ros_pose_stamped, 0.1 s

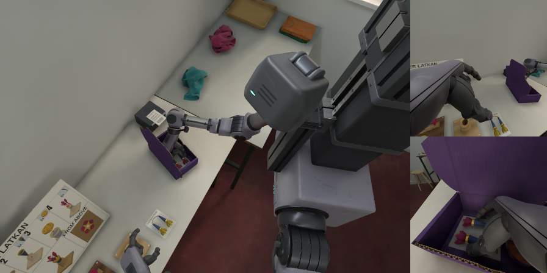R 434 -197 18, -48 34 -81, 66 74 -8, 44, tips 15 6 125, 24 86 126, 5 43 72, -11 40 64, -27 38 58. L 448 233 290, -8 -64 -76, -87 41 -25, 51, tips 15 -1 125, 25 -91 126, 5 -43 74, -11 -40 66, -27 -37 59. Base. Camera 302 340 1243, 1 -49 -87, -99 -15 7
right_pose: {position: {x: 0.4338, y: -0.1968, z: 0.0176}, orientation: {x: -0.351, y: -0.883, z: -0.074, w: 0.302}}
right_gripper: {position: 0.0438}
right_thumb: {thumb_x: 0.0147, thumb_y: 0.0058, thumb_z: 0.1245}
right_index: {index_x: 0.0240, index_y: 0.0859, index_z: 0.1257}
right_middle: {middle_x: 0.0050, middle_y: 0.0432, middle_z: 0.0716}
right_ring: {ring_x: -0.0114, ring_y: 0.0402, ring_z: 0.0637}
right_little: {little_x: -0.0271, little_y: 0.0377, little_z: 0.0579}
left_pose: {position: {x: 0.4477, y: 0.2331, z: 0.2898}, orientation: {x: 0.467, y: -0.814, z: 0.276, w: 0.209}}
left_gripper: {position: 0.0509}
left_thumb: {thumb_x: 0.0149, thumb_y: -0.0014, thumb_z: 0.1245}
left_index: {index_x: 0.0246, index_y: -0.0915, index_z: 0.1259}
left_middle: {middle_x: 0.0050, middle_y: -0.0430, middle_z: 0.0744}
left_ring: {ring_x: -0.0113, ring_y: -0.0398, ring_z: 0.0658}
left_little: {little_x: -0.0270, little_y: -0.0375, little_z: 0.0593}
base: {forward: 0.0000, left: 0.0000, turn_left: 0.000}

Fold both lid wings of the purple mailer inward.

right_gripper: {position: 0.0426}
right_thumb: {thumb_x: 0.0146, thumb_y: 0.0070, thumb_z: 0.1245}
right_index: {index_x: 0.0239, index_y: 0.0866, index_z: 0.1257}
right_middle: {middle_x: 0.0050, middle_y: 0.0431, middle_z: 0.0741}
right_ring: {ring_x: -0.0114, ring_y: 0.0401, ring_z: 0.0660}
right_little: {little_x: -0.0270, little_y: 0.0375, little_z: 0.0593}
left_gripper: {position: 0.0505}
left_thumb: {thumb_x: 0.0149, thumb_y: -0.0012, thumb_z: 0.1245}
left_index: {index_x: 0.0240, index_y: -0.0917, index_z: 0.1259}
left_middle: {middle_x: 0.0050, middle_y: -0.0430, middle_z: 0.0745}
left_ring: {ring_x: -0.0115, ring_y: -0.0399, ring_z: 0.0655}
left_little: {little_x: -0.0272, little_y: -0.0371, little_z: 0.0593}
base: {forward: -0.0001, left: -0.0001, turn_left: 0.000}
